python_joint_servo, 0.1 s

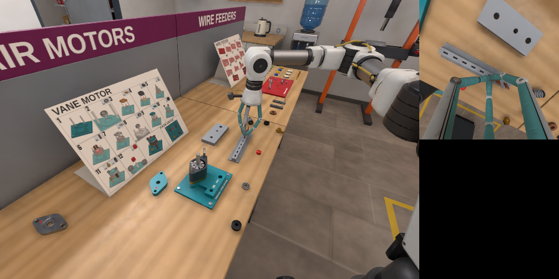R joints 90 103 -88 109 -90 88 -63, 336 -521 898, 0 0 -100, -37 -93 0, 0, tips 0 -5 199, 7 4 199, -5 3 199. Torso joints 311. Base. Camera 463 168 1377, 3 -79 -61, -100 -6 4
arm.servo_j([1.579, 1.798, -1.539, 1.896, -1.571, 1.543, -1.097])
arm.gripper.move(0.000)
arm.move_thumb(0.000, -0.005, 0.199)
arm.move_index(0.007, 0.004, 0.199)
arm.move_middle(-0.005, 0.003, 0.199)
torso.move(0.311)
base.move(0.000, 0.000, 0.000)

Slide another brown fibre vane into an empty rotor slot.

arm.servo_j([1.607, 1.782, -1.444, 1.890, -1.538, 1.662, -1.068])
arm.move_thumb(0.000, 0.000, 0.197)
arm.move_index(0.001, 0.001, 0.197)
arm.move_middle(0.001, -0.001, 0.196)
